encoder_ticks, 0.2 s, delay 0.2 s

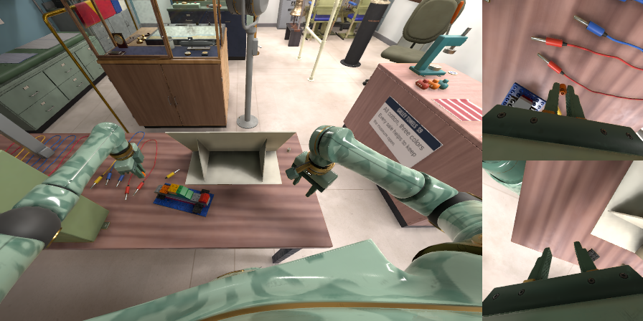R joints 23 53 -31 131 107 -134 -12, 330 -276 139, 0 1 -100, 92 40 0, 44. L joints 56 25 -45 55 82 -108 -41, 572 299 63, 0 0 -100, 100 -3 0, 14. Torso joints 384. Base. Camera 123 -17 614, 60 -14 -79, -23 -97 0
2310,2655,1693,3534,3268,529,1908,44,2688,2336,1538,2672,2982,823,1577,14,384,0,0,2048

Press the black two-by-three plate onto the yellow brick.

2272,2565,1804,3336,3158,547,1519,44,2688,2336,1538,2670,2980,824,1576,0,385,0,0,2048
